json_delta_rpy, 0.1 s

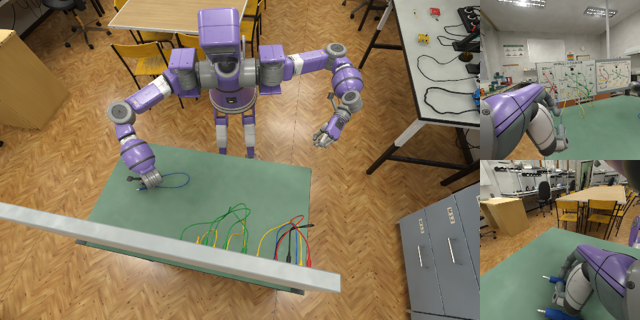R 412 -452 15, 14 -55 -83, -99 -8 -11, 1, tips 18 35 106, 19 56 108, 7 45 63, -10 43 56. L 376 342 233, 22 -63 -75, -88 20 -42, 10, tips 18 -29 106, 18 -64 108, 7 -43 74, -10 -40 66. Base. Camera 886 68 1018, -49 -3 -87, 1 100 -4

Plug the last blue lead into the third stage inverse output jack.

{"right": {"position": {"x": 1.4, "y": 2.3, "z": 15.2}, "rotation": {"roll": 0.0, "pitch": -0.6, "yaw": 0.1}, "grip": 0.00}}
